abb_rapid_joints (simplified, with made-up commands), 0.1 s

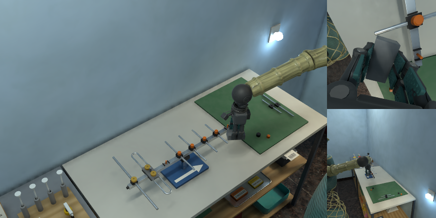R joints 121 47 59 119 -75 -75 19, 639 -184 968, 0 -1 -100, 70 -71 0, 39. Torso joints 596. Base. Camera 51 966 2231, 50 -55 -67, -74 -67 0
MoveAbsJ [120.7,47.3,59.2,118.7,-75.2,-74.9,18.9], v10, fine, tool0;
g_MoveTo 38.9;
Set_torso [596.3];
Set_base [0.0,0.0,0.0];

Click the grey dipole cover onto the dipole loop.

MoveAbsJ [120.6,41.8,60.7,115.1,-73.0,-74.2,27.4], v300, fine, tool0;
g_MoveTo 29.1;
Set_base [0.1,0.0,0.0];
